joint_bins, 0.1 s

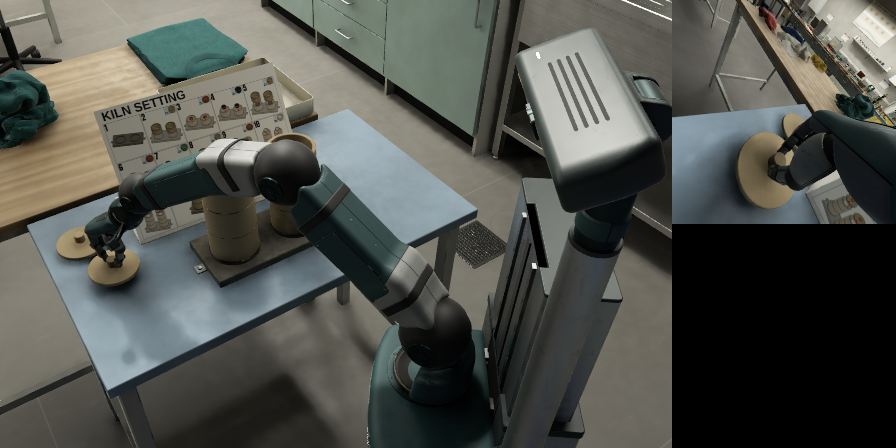R joints 22 43 79 21 0, 706 -250 45, 0 0 -100, 92 -38 0, 6, tips 16 31 124, 16 62 125, 7 43 66. Torso joints 475. Base. Camera 156 680 1006, 7 -75 -66, -100 -9 0

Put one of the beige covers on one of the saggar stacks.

128 123 124 136 128 0 128 128 128 128 128 128 128 128 128 128 128 128 128
